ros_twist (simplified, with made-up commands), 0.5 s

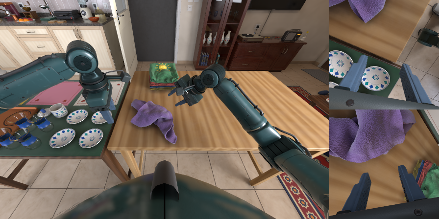R 533 -45 923, 38 51 -77, 52 57 63, 46. L 414 196 953, 5 0 -100, -98 -18 -5, 54. Base. Head 0 45. Camera 111 0 1278, 71 0 -71, 0 -100 0

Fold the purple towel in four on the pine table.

right_twist: {linear: {x: -0.049, y: -0.009, z: 0.017}, angular: {x: -0.25, y: 0.20, z: -0.45}}
right_gripper: {position: 0.046}
left_twist: {linear: {x: 0.000, y: 0.000, z: 0.000}, angular: {x: 0.00, y: 0.00, z: 0.00}}
left_gripper: {position: 0.054}
cmd_vel: {linear: {x: 0.000, y: 0.000}, angular: {z: 0.000}}
head: {pan: 0.00, tilt: 0.00}
